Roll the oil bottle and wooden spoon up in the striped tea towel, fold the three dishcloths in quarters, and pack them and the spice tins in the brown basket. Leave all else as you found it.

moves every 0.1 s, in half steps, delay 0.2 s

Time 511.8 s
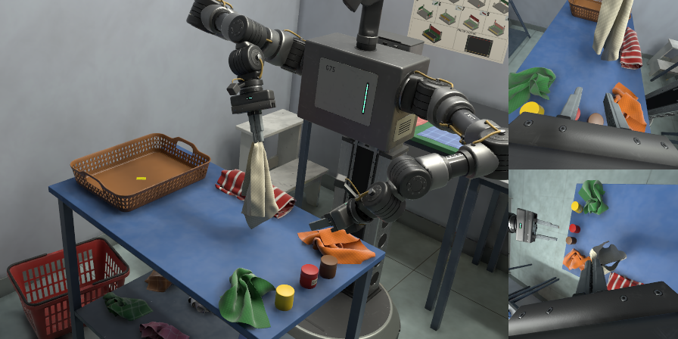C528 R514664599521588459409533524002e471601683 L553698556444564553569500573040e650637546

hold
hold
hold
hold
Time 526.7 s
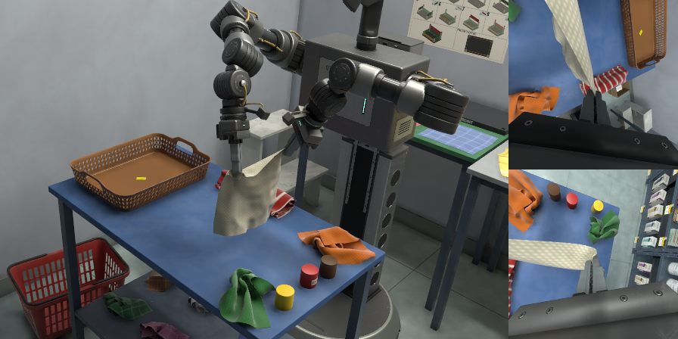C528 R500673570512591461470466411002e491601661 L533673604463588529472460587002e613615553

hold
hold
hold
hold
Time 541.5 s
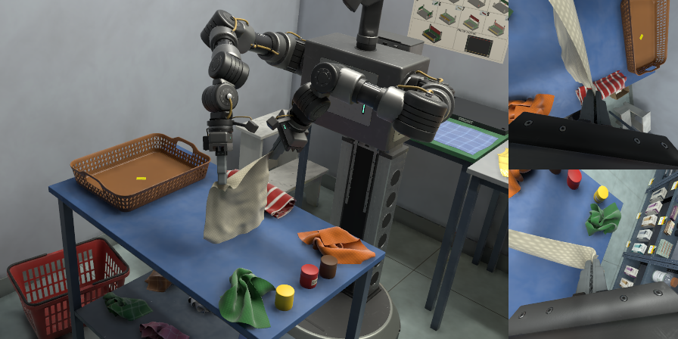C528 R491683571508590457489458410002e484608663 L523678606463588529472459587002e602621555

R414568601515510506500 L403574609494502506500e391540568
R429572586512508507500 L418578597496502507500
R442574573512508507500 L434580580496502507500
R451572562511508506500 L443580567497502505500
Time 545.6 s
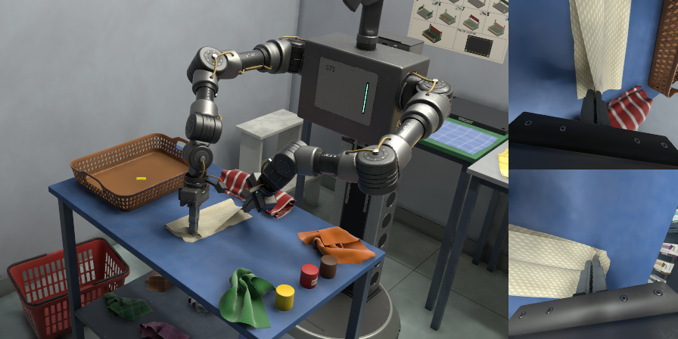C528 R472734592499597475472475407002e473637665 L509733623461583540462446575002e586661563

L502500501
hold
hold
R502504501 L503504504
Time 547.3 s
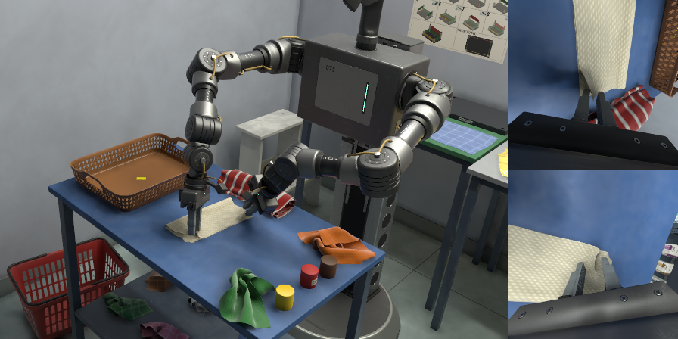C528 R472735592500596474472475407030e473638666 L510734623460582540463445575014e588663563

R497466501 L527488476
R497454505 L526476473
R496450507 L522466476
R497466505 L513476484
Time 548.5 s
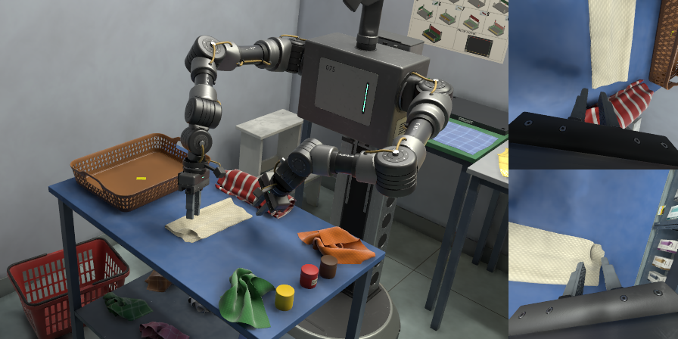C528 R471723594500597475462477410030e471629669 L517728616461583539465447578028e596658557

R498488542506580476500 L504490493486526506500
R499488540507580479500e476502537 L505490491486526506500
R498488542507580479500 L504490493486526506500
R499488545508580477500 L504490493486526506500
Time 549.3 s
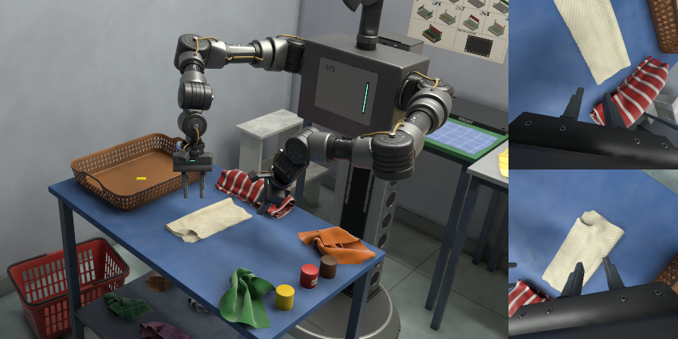C528 R470718613507598479400508504035e459633686 L518724613467588534502465594035e592648557

R514498537509580480500 L497498501486526504500
R526508532509578480500 L489504508486528504500
R531512528509578480500e489520524 L487508511485528503500
R531512526509578480500e493506521 L485508510486526504500e467482519
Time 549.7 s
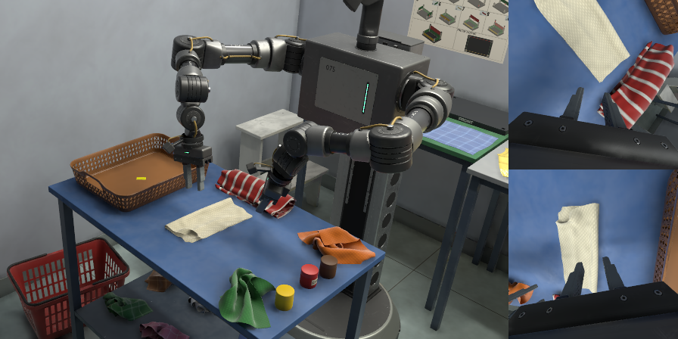C528 R471716621510598481422519560035e456636693 L519722612470590531522475594035e590644559

R533512527509578480500e492502523 L488508509487526502500
R533510527509578480500 L488506509487528502500
R532510529511578479500 L487506511487528502500
R532512529512578477500 L487506511487528502500
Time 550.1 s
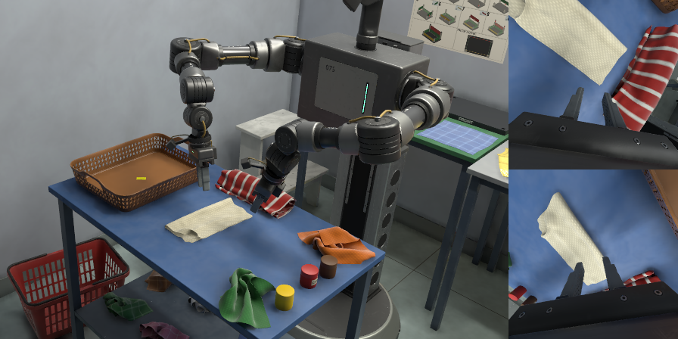C528 R477719627513597480472523593035e454639699 L516724614474592527541485590035e583640563

R533512527512578477500 L486508509487528502500
R533512527514578478500 L485508510489528503500
R533510527513576480500e496520520 L487506511489528503500
R530510525513570480500e496514520 L488506509490526501500
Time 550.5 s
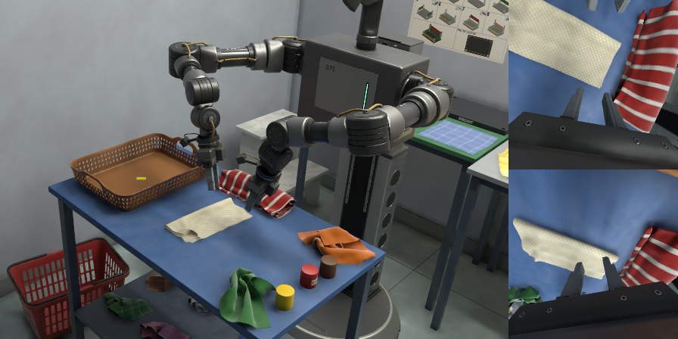C528 R484721633517596479532514594035e452644704 L513726616477594524560494580035e577638568

R518506517509544487500 L493504505493516501500
hold
hold
R501500498500500500500
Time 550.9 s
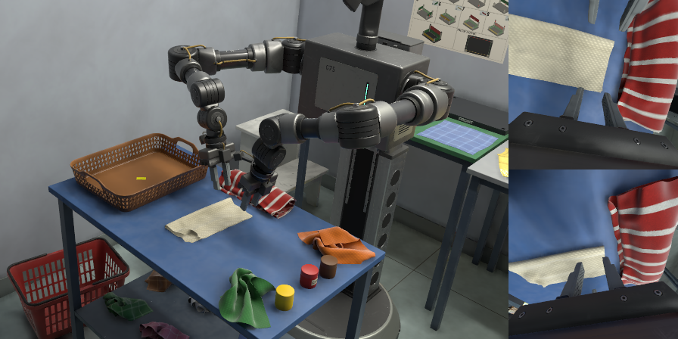C528 R490723638520596479573500569035e451648707 L510727618480596521573500568035e572637572

hold
R502502501 L499502502
R507516495498500499500 L494512508
R517532486 L488522514
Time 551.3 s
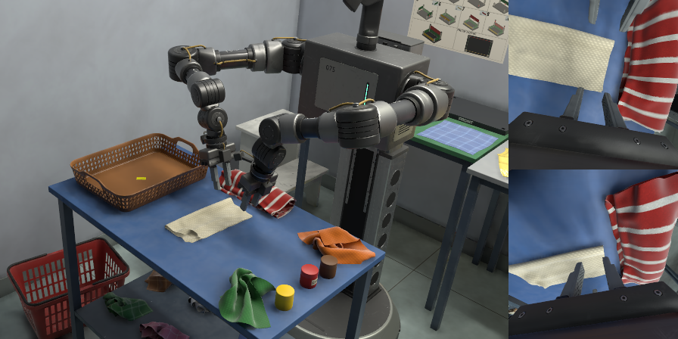C528 R490723638520596479573500568035e451648707 L510727618480596521573500568035e572637572

R518540483 L484526517
R516538483 L484524517
R509530491 L493520510
R504520497 L498516504500500500500
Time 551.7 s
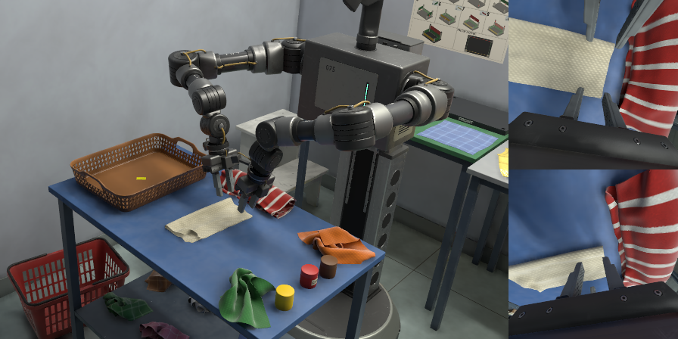C528 R493729636520596479573500568035e452652704 L508731620480596521573500568035e570640575

R502518501 L500514500
R500516500 L500514500
R500510500
hold
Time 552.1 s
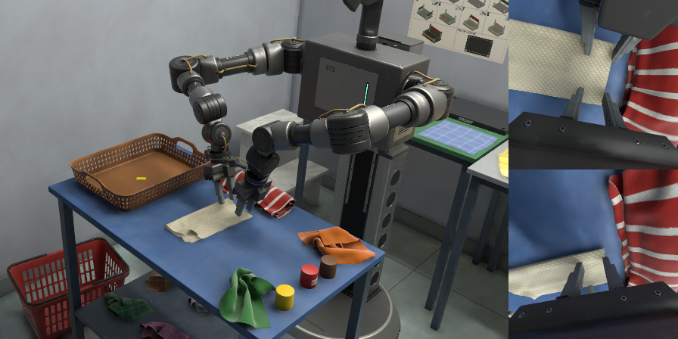C528 R494734635520596479573500568035e453656703 L507735622480596521573500568035e568643576

hold
hold
R496502498 L498502495502500501500
R492504494 L494504490
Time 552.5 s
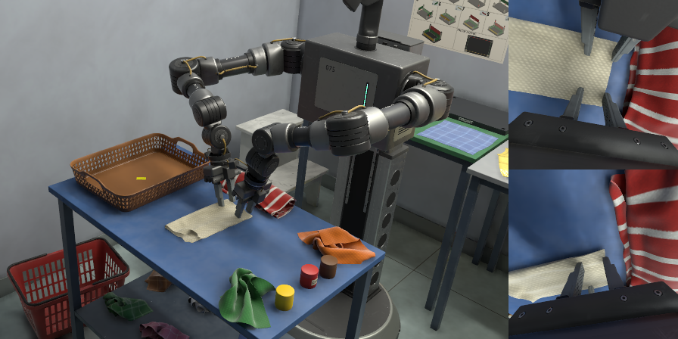C528 R494736635520596478573500568035e454657703 L507736622480596521573500568035e568644577

L495502493
hold
hold
hold
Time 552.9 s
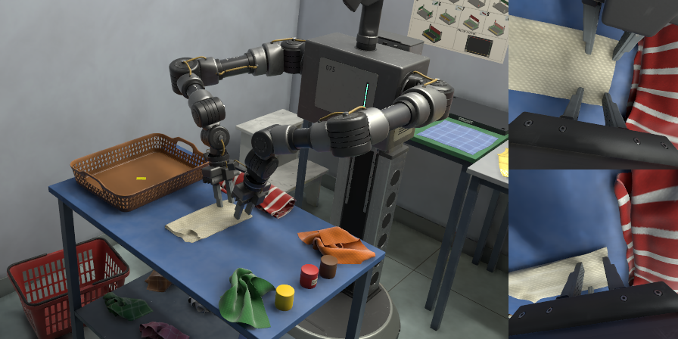C528 R493736634520596478573500568035e454657702 L506736620480595522573500568035e568645576

hold
R500502500 L500502500
R501504498 L499504502
R501504498 L499506502
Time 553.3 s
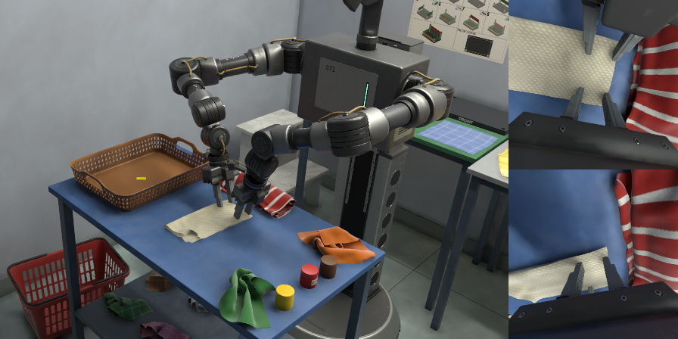C528 R493736634520596478573500568035e454657702 L506736620480595522573500568035e568645576

R501504498 L499506502
R500504500 L499506502
R500504500
R500504500 L500506500
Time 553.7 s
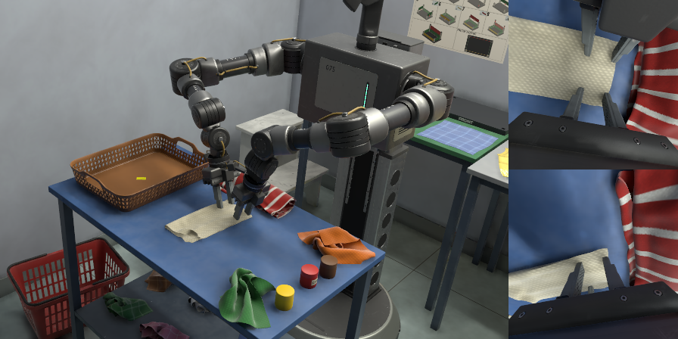C528 R493737634520596478573500568035e454657702 L506737621480595522573500568035e568645577

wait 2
R501506498499500502497 L500506500500500500497
hold
R500506500500500500497 L500508500501500498497
R500506500500500500497 L498508499501500498497
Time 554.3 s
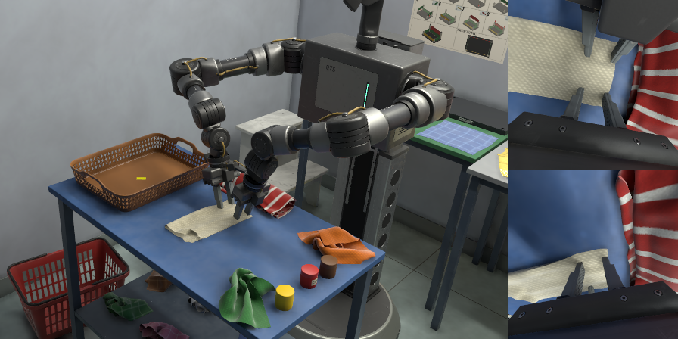C528 R494737634520596478573501568032e454657702 L506737621480595522573500568032e568645577

R500506500500502500497
R498506499500500500497 L500508500500500500497
R498506499500500500497
R498506499500500500497 L500508500500500500497
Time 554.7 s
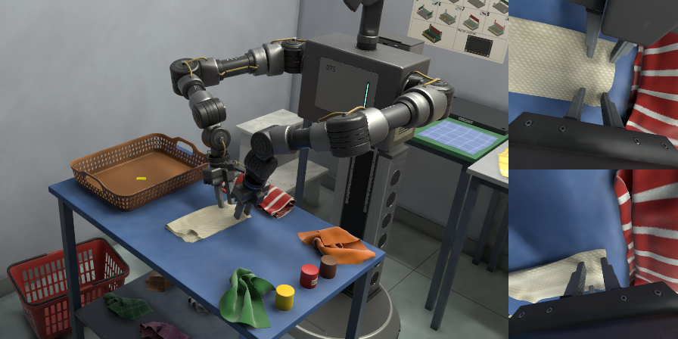C528 R494737634520596478574500568027e454658702 L506737621480595522573500568027e568645577

R500506500500500500497
R498506499500500500497 L500508500501500498497
R498506499502500501497
R498506499502500501497 L501508498500500500497
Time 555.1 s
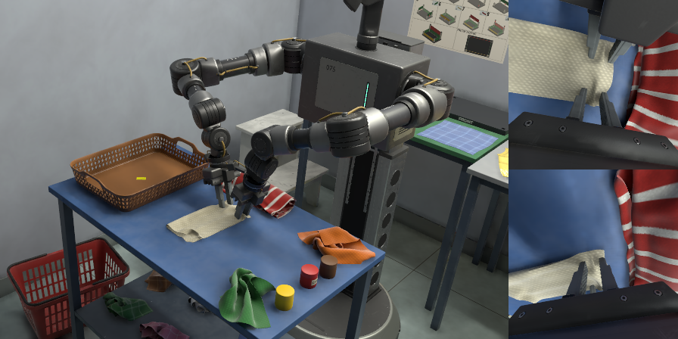C528 R494737634520595478574500568022e454658702 L506737621480595522573500568022e568645577

R498506499499500502497
L501508498500500500497
R500508500500500500497
L500508500501500498497
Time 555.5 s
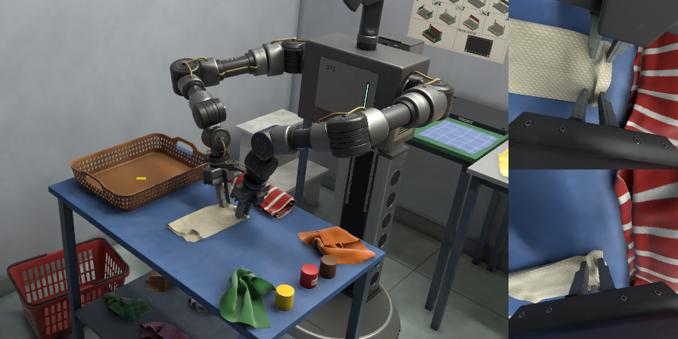C528 R494737634520596478574500568018e454658702 L506737621479595522574500568017e568645577

R498506499500500500497
L501508498501500498497
R498508499500500500497
L500510500498500499497
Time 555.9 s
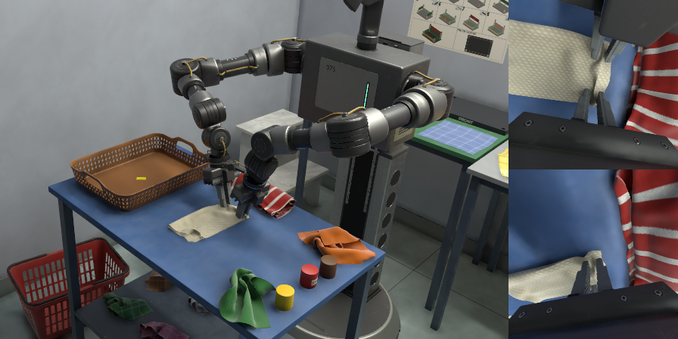C528 R494737634520596478574500568012e454658702 L506737621480595522574500568013e568645577

R498506499500500500497 L500508500
L500508500501500498497
R498508499500500500497
L501508498500500500497
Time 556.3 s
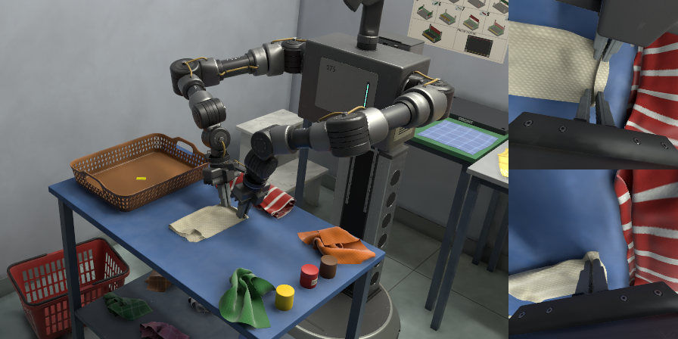C528 R494737634520596478574500568004e454658702 L506737621480596522574500568008e568645577

hold
hold
hold
R498506499502500501507 L499510497
L499508497501500498507
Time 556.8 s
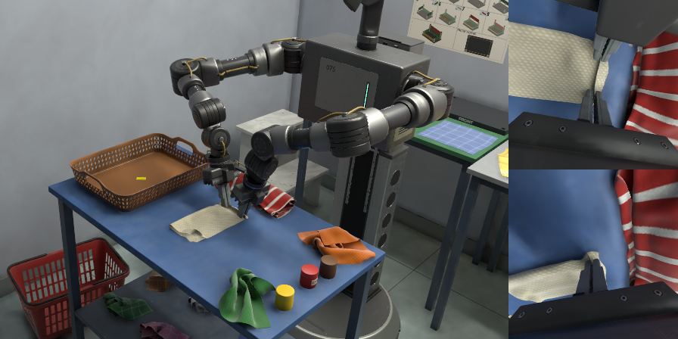C528 R494737634520595478574500568002e454658702 L506737621480595522574500567005e568645577

R500508500500500500500
hold
hold
hold
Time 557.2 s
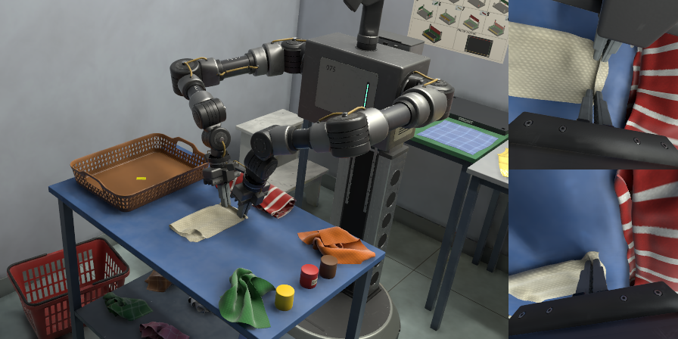C528 R494737634520596478574500568002e454658702 L506737621480595522574500567005e568645577

hold
hold
R498506499
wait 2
R498498499500500500490 L499500497500498500490
R498488499 L499490497
R498480499 L497482496
R499472497 L497472496
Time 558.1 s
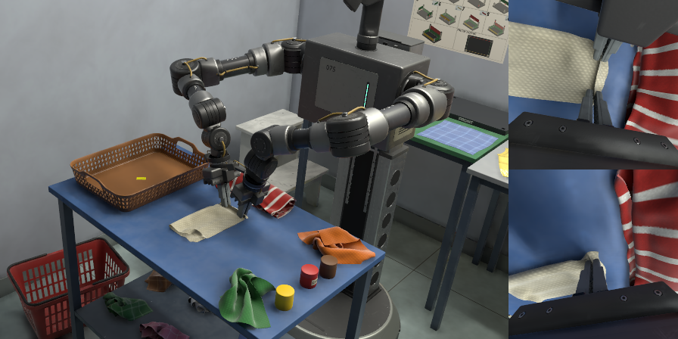C528 R494737634520596478574500568002e454657702 L506737621480595522574500568005e568645577

R493452492 L495452493
R489432487 L491434488
R485424485e497438489 L486424483
R486424483 L486424483
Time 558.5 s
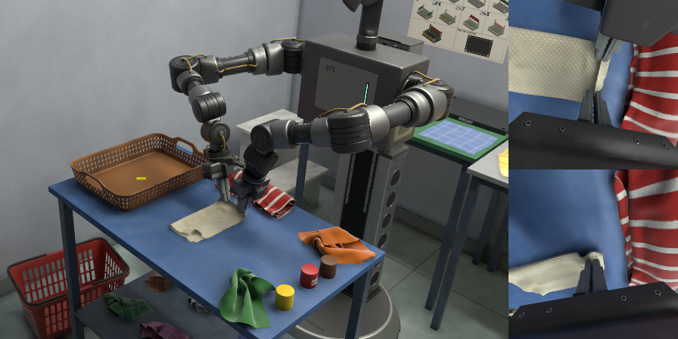C528 R493730633520595478574500568002e453653702 L505730620480595522573500568004e568641576

R486422483e502430492 L485422485
R487424486e503424495 L487424486
R494430494498500504500e504428502 L494430494497500501500
R502436501495500504500e504442509 L502436501494500503500
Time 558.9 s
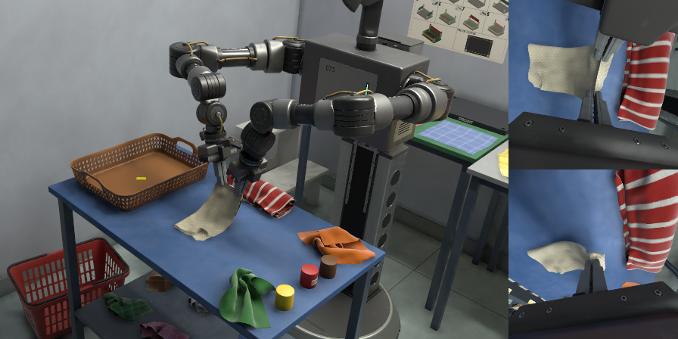C528 R490714629520596478574500568002e453640700 L501714617480595522573500568004e569630576

R506438506495500504500e502456513 L506438506493500505500e512450502
R505438507495500504500e502460513 L505438507494502506500e512454504
R506438506494500506500e506444514 L505438507494502506500e514454503
R506442506494500506500e508444515 L506444506495500504500e513458505
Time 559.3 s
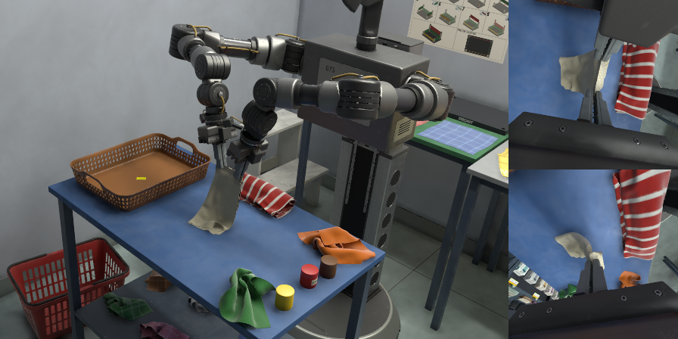C528 R489699629517595476574504568002e454627702 L501699616478596519573504568004e571620577

R508456506495500504500e506460514 L508456506495500504500
R510474510496500503500 L509472509496500503500
R509482509496500503500 L508480511496500503500
R506480510496500503500 L508482511496500503500
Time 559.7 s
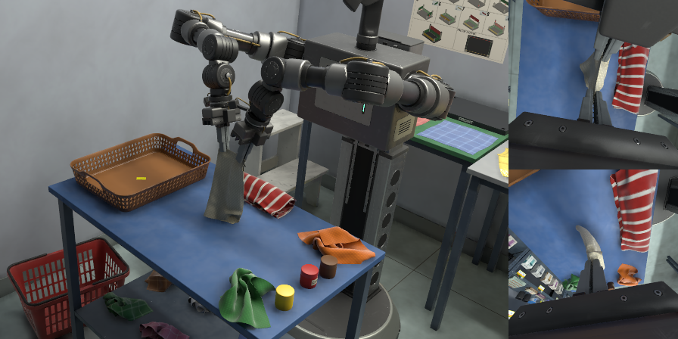C528 R491687630513595472573510567002e455617705 L502687618474595515573509567004e574611578

R510480510498500504500 L510480510496500503500
R510480510498498504500 L510480510498500504500
R508488506 L508488506
hold
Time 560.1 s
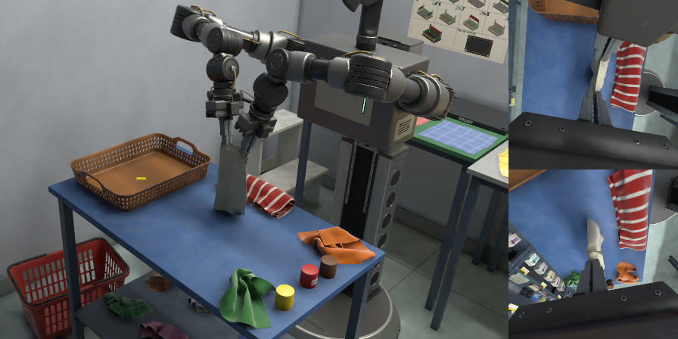C528 R492683632511595469573513567002e455614707 L504683620472595513573512567004e575607578

hold
hold
hold
hold
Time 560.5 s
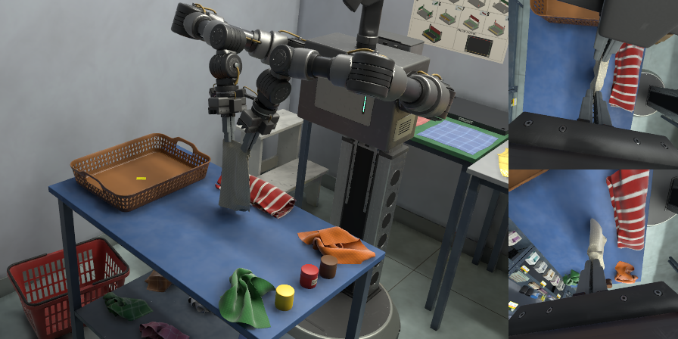C528 R493681633511594469573514567002e456613708 L505682621471595513573513567004e576606578

hold
hold
hold
hold
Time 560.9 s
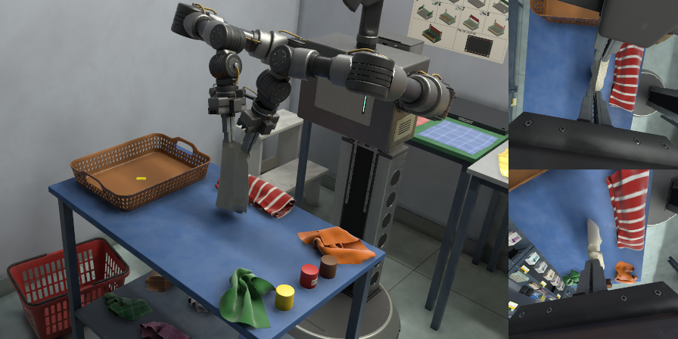C528 R493681633511594469573514567002e456613708 L505682621471595513573513567004e576606578

hold
hold
hold
hold
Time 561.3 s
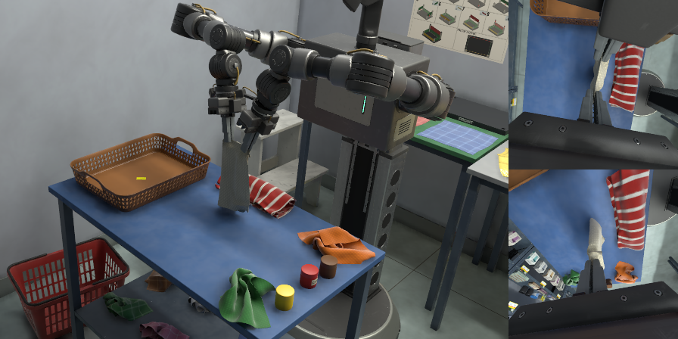C528 R493682633511594469573514567002e455613707 L505682621471595513573513567004e576606578

hold
hold
hold
hold
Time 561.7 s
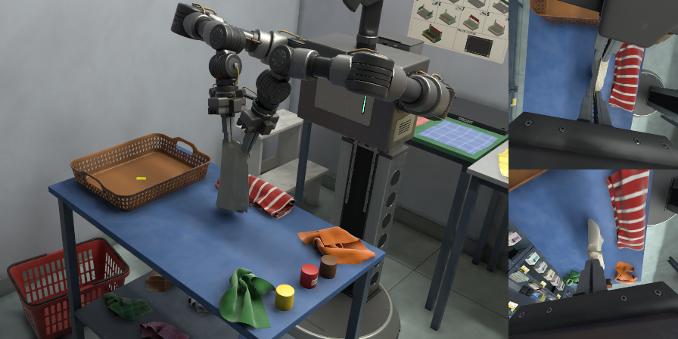C528 R493682633511594469573514567002e455613707 L505682621471595513573513567004e576606578

hold
hold
hold
hold
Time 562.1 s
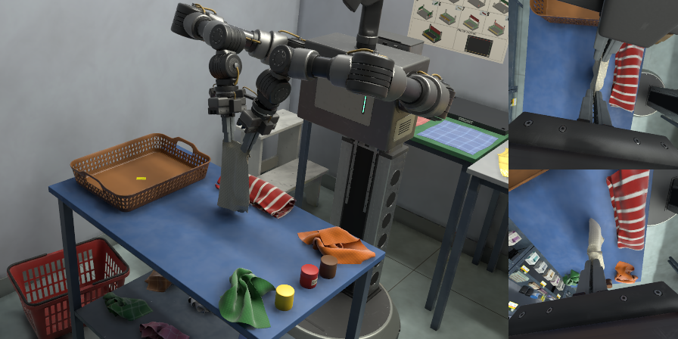C528 R493682633511594469573514567002e455613707 L505682621471595513573513567004e576606578

hold
R466524461493500505500 L465526463493500505500
R433552426488500509500 L432552427487500511500
R418570413487502511500 L418568413487500511500
R419574418489502512500e499548468 L422572417489500512500e472550505
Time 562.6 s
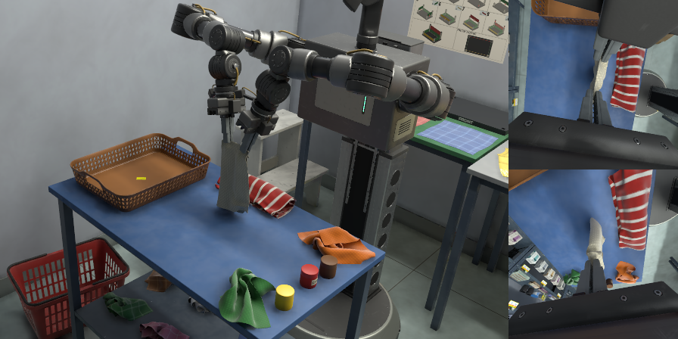C528 R491683631509594467572516567002e455615706 L503683618470595511573515567004e575608578

R433574430489500512500e501548469 L434574428489500512500e478552504
R444574443489500512500e501554473 L445572441489500512500e477556506
R454574450490502510500e502556476 L452572449490498510500e477558508
R457574457492502507500e502552479 L458572455491498509500e479558509
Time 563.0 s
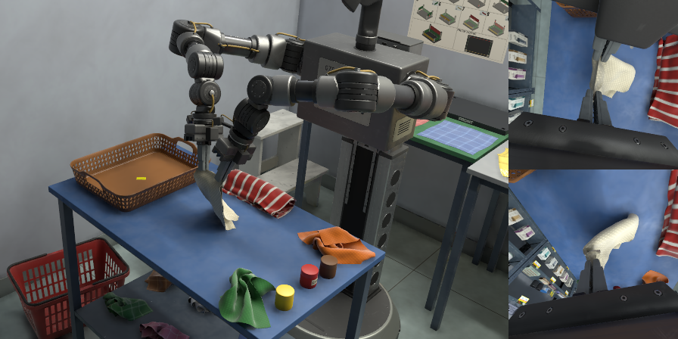C528 R475699613503592460571526566002e455625699 L486699601463593504572526565004e569619579

R464570465493500505500 L466568461494500506500e485554508
R472562471493500505500 L471562469495500504500e484550512
R478552477 L478552477495500504500e487544511
R483544482495500504500 L483544484495500504500e491534509
